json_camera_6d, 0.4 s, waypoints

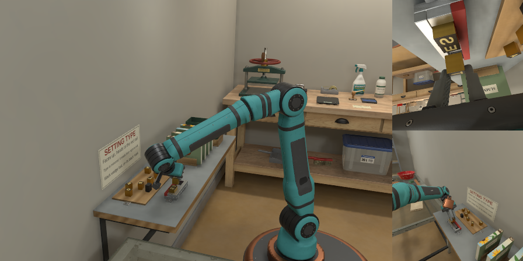R -84 191 1471, 23 42 88, -95 -11 30, 25. Base. Camera 738, 1 -94 -33
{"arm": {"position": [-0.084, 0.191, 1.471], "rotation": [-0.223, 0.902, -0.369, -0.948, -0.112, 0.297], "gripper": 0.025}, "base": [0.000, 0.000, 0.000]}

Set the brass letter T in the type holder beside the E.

{"arm": {"position": [-0.084, 0.208, 1.478], "rotation": [-0.222, 0.902, -0.369, -0.948, -0.112, 0.297], "gripper": 0.000}, "base": [0.000, 0.000, 0.000]}
